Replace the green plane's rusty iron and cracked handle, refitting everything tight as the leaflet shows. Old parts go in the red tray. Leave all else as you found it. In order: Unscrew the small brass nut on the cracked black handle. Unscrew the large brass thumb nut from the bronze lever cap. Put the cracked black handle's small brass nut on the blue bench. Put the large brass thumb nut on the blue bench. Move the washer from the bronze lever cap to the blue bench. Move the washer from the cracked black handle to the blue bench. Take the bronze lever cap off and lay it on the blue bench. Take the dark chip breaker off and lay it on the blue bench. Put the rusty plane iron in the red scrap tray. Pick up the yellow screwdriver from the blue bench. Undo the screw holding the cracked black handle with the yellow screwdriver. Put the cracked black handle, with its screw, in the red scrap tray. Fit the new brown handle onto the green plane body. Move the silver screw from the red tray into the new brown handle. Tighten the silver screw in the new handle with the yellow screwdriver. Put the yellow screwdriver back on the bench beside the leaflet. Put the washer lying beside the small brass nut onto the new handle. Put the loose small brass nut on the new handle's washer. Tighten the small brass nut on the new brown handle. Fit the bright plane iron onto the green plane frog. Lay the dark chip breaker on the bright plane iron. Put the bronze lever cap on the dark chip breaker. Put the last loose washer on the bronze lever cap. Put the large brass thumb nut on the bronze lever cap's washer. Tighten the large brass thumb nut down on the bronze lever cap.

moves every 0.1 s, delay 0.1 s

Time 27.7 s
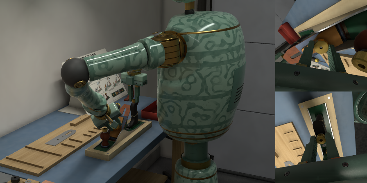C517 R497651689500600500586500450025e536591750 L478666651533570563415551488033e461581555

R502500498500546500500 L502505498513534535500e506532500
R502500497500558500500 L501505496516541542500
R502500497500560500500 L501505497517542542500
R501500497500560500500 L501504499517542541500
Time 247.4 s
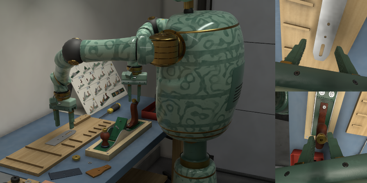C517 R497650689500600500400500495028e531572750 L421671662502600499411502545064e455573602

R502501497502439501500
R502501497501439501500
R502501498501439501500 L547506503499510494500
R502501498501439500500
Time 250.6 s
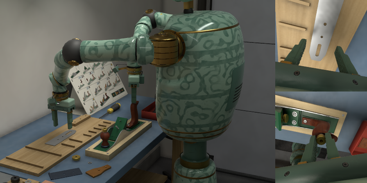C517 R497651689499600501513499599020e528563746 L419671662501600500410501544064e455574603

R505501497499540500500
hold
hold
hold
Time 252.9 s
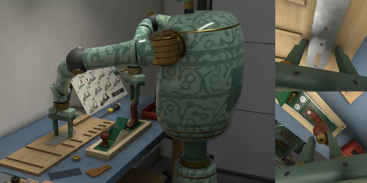C517 R497651689499600500440500580028e530567748 L419682663500600499410500544063e457583606

R502501497501439500500
R501501497501439501500
R501502498501439501500
R501501498501439501500e504525502
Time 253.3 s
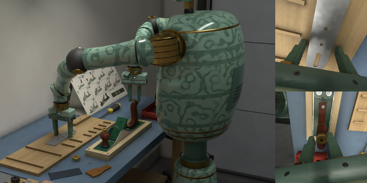C517 R497651689500600500400500506028e531572749 L419682663500600500410500544063e457583606

R501501497501439500500
R501501497501440500500
R501501497501439501500
R501501498501439501500
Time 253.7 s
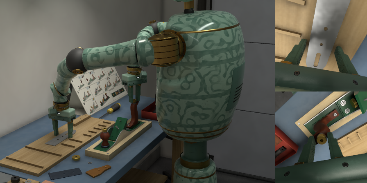C517 R497651689500600500431500427028e532578750 L419682663500600500410500544063e457583606

R501501498501439501500
R501501498502439501500
R502501497502440501500
R502501497501439500500
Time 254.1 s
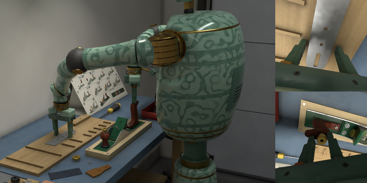C517 R497651689499600500512500401028e534582751 L419682663500600500410500544063e457583606

R501501497501439500500
R501501497501447500472
R501501497501488500500
R501501497500532500500
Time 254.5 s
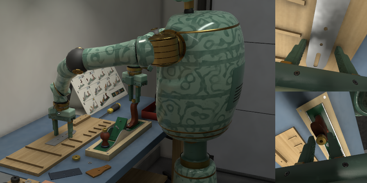C517 R497651689500600500581500442020e535586751 L419682663500600500410500544063e457583606

R501501497500556500500
R501501497500561500500
R501501497500561500500e498498499
R501501498500561500500
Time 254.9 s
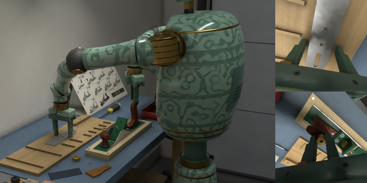C517 R498651689500600500533500405019e534583751 L419682663500600500410500544063e457583606

R501501498499562500500
R501501498499562500500
R501501498500562500500
R501501499500561500500
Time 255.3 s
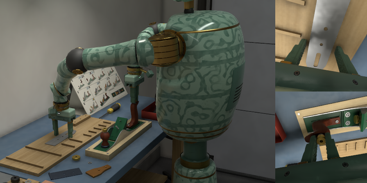C517 R497651688500600500448499414019e532578750 L419682663500600500410500544063e457583606

R501501499500561500500
R502501499500562499500
R502501499500562499500
R502501499500562500500e498500498
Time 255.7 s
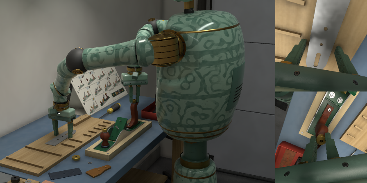C517 R497651688499600500401499484019e531573749 L419682663500600500410500544063e457583606

R503501499500561500500
R503501499500562499500
R503501498500562499500
R504501498500562499500
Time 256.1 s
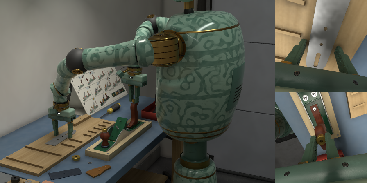C517 R497651689499600500425499566019e530569749 L419682663500600500410500544063e457583606

R504501498500563499500
R504501498499563499500
R504501497499563499500
R504502497499559499500e498504498
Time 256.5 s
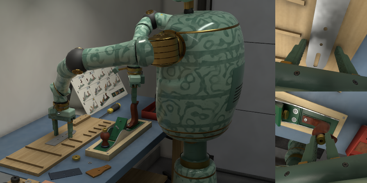C517 R497651689499600500502500600019e529563746 L419682663500600500410500544063e457583606

R504502497500539499500
R504501497500517499500
hold
hold
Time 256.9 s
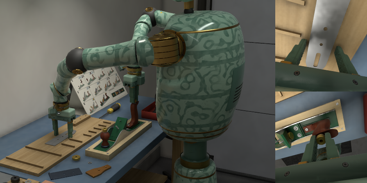C517 R497651689499600501554500584019e528560745 L419682663500600500410500543063e457583606

R504502496500524499500 L558507507
R504502496499540499510 L558506507499513492496
R504501496500512499500
R503501497501469500500
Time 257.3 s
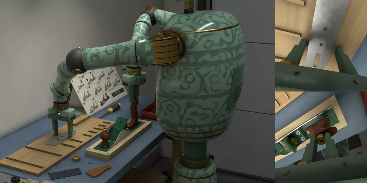C517 R497651689500600500575500566029e527558744 L419682663500600500410500544059e457583606

R502501498501445500500
R502502498501440500500 L557506507499512492493
R502501498501440500500
R502501498501440501500
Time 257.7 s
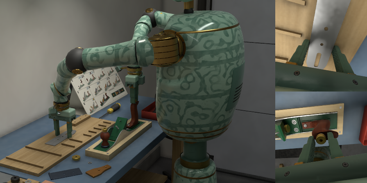C517 R497651689500600500523500597029e528562746 L419682663500600499410500544052e457582606

R502501498501439501500
R502501498501439500500 L556506507499512492460
R502501497501439500500 L556506507499512492460
R502501497501439501500 L556506507499512492490
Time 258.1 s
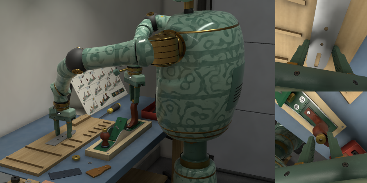C517 R497651689500600500441500580029e530567748 L419682663500600500410500544050e457582606

R502501497501439501500 L556506507499512492490
R502501498502439501500 L557506507499512492490
R501502498502439501500
R501501498501439500500e504524502
